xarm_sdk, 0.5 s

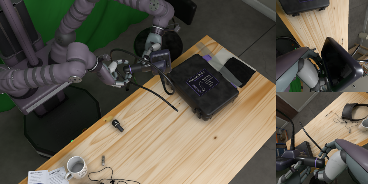R 583 193 415, 0 90 -44, 58 -36 -73, 44, tips 15 12 140, 23 71 141, 6 72 140, -9 33 70, -22 32 63. L 621 265 413, 32 -95 -4, -12 -8 99, 29, tips 12 -18 139, 21 -63 141, 4 -61 141, -13 -56 137, -27 -57 121. Camera 1139 -265 1428, -37 35 -86, 68 73 1
right.set_servo_cartesian([582.9, 193.1, 415.4, -121.0, -31.3, 17.4])
right.set_gripper_position(328)
right.move_thumb(15.1, 12.4, 139.6)
right.move_index(23.4, 71.0, 140.8)
right.move_middle(6.0, 71.9, 140.3)
right.move_ring(-9.0, 32.6, 70.1)
right.move_little(-21.9, 32.1, 62.6)
left.set_servo_cartesian([621.3, 265.3, 413.3, 92.2, -7.9, 18.2])
left.set_gripper_position(217)
left.move_thumb(12.1, -17.8, 138.9)
left.move_index(20.7, -62.5, 141.1)
left.move_middle(4.4, -61.4, 141.0)
left.move_ring(-12.8, -55.7, 137.1)
left.move_little(-27.2, -57.0, 120.7)

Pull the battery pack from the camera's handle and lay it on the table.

right.set_servo_cartesian([582.7, 197.6, 413.5, -120.9, -31.3, 17.3])
right.set_gripper_position(279)
right.move_thumb(15.1, 17.4, 139.6)
right.move_index(23.4, 66.0, 140.8)
right.move_middle(6.5, 72.4, 140.6)
right.move_ring(-9.1, 32.7, 70.1)
right.move_little(-21.9, 32.2, 62.7)
left.set_servo_cartesian([621.3, 264.8, 414.2, 92.1, -8.1, 18.3])
left.set_gripper_position(101)
left.move_thumb(13.5, -65.4, 120.9)
left.move_index(18.4, -30.3, 125.1)
left.move_middle(5.1, -43.4, 132.0)
left.move_ring(-11.7, -50.0, 135.1)
